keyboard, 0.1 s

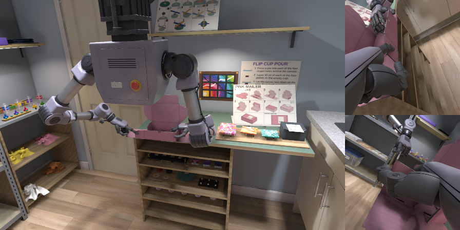R 9 630 1219, -47 88 0, -85 -45 27, 24, tips 75 65 86, 27 117 119, 5 91 126, -14 88 122, -39 97 105. L -347 615 1245, 5 100 0, -100 5 0, 2, tips 33 -77 90, 30 -143 96, 5 -44 74, -11 -40 66, -27 -37 60. Base. Camera 1448, -1 36 93, 100 4 0

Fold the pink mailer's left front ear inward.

R> x4 L> d4 w9 e1
